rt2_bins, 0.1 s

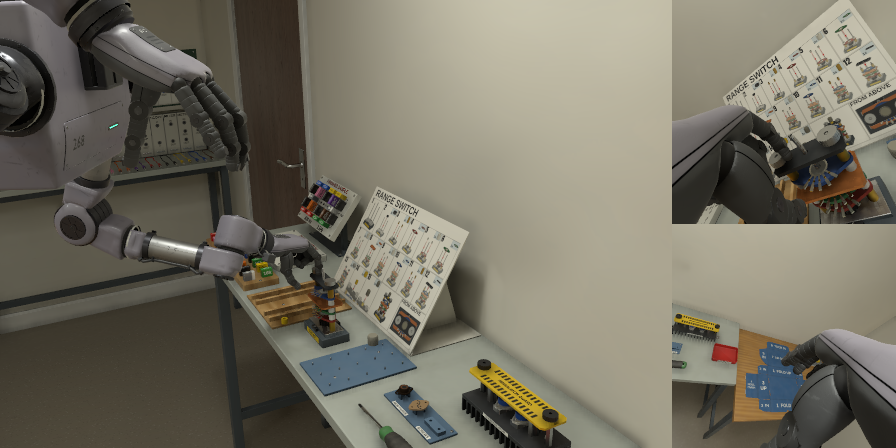R 326 -311 600, 0 0 -100, 100 0 0, 96, tips 15 -12 123, 26 105 124, 5 106 125, -16 106 122, -40 102 103. L 335 386 146, 25 24 -94, -65 -67 -34, 26, tips 15 -18 124, 23 -76 125, 5 -43 75, -11 -40 66, -27 -37 59. Base. Camera 550 -955 752, -10 94 -33, 100 9 -4

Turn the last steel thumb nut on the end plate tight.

0 128 128 128 128 128 128 0 128 128 128 128 128 128 128 128 128 128 128 128 128 128 128 126 132 128 128 128 128 189 128 128 128 128 128 128 128 128 128 128 128 128 128 128 128 128 128 128
